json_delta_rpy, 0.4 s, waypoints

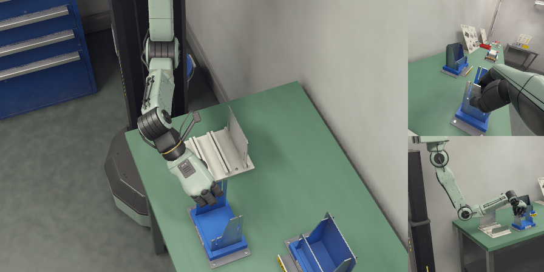R 656 -57 124, 8 39 -92, 99 5 11, 0, tips 20 48 149, 27 65 150, 5 64 150, -15 57 144. Camera 1342 -367 1442, -54 22 -82, 36 93 1

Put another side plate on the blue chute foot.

{"arm": {"position": {"x": -2.0, "y": -1.5, "z": -12.3}, "thumb": {"thumb_x": 2.1, "thumb_y": 18.2, "thumb_z": -7.0}, "index": {"index_x": -0.6, "index_y": -10.8, "index_z": -4.0}, "middle": {"middle_x": 0.9, "middle_y": -8.4, "middle_z": -4.4}, "ring": {"ring_x": 0.0, "ring_y": -0.1, "ring_z": -0.1}}}
